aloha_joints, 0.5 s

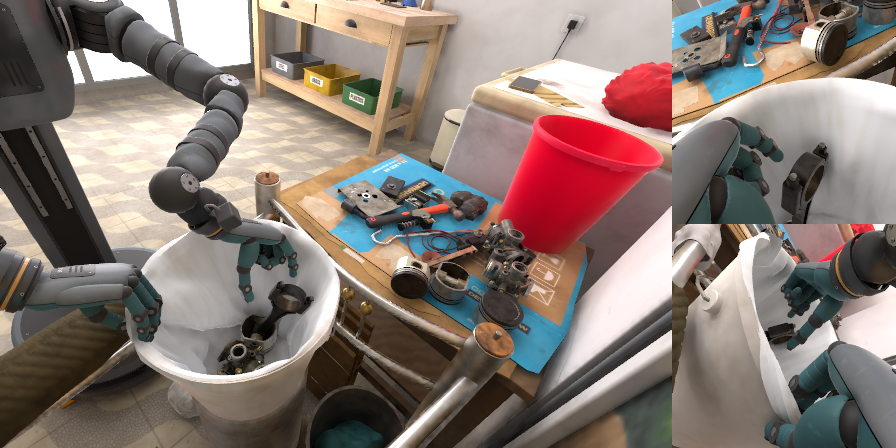R joints 102 24 -137 90 -121 -6 -165, 510 5 656, 38 15 -91, 12 97 21, 0, tips 15 37 125, 22 52 126, 4 50 125, -13 49 122, -28 50 109. L joints 69 28 -84 81 36 -98 148, 554 198 637, 37 -8 -93, -3 -100 7, 52, tips 15 -1 124, 15 -93 125, 7 -44 74, -10 -40 66, -21 -39 59. Torso joints 504. Camera 847 -25 1085, -47 61 -64, 72 68 12
[1.202, 0.496, -1.464, 1.406, 0.633, -1.705, 2.587, 0.54, 0.015, -0.001, 0.124, 0.015, -0.093, 0.125, 0.007, -0.044, 0.074, -0.010, -0.040, 0.066, -0.021, -0.039, 0.059, 1.776, 0.418, -2.383, 1.579, -2.115, -0.100, -2.874, 0.00, 0.015, 0.037, 0.125, 0.022, 0.052, 0.126, 0.004, 0.050, 0.125, -0.013, 0.049, 0.122, -0.028, 0.050, 0.109, 0.504]

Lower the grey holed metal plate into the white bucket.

[1.339, 0.539, -1.355, 1.517, 0.719, -1.893, 2.490, 0.54, 0.015, -0.001, 0.124, 0.015, -0.094, 0.125, 0.007, -0.044, 0.074, -0.010, -0.040, 0.065, -0.021, -0.039, 0.060, 1.774, 0.419, -2.383, 1.578, -2.115, -0.101, -2.875, 0.00, 0.019, 0.072, 0.107, 0.019, 0.030, 0.116, 0.005, 0.040, 0.120, -0.012, 0.047, 0.122, -0.028, 0.049, 0.109, 0.504]
